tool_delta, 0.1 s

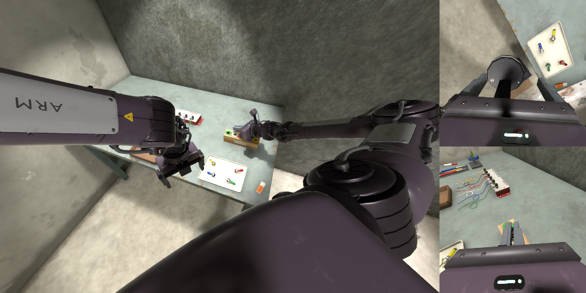R 88 564 567, -60 51 61, 72 0 70, 4. L -115 444 225, 0 100 0, 84 0 53, 110. Camera 1474, 0 79 61, 100 0 0

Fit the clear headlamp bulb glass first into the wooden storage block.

R495500502500500500496 L500500500500500500500
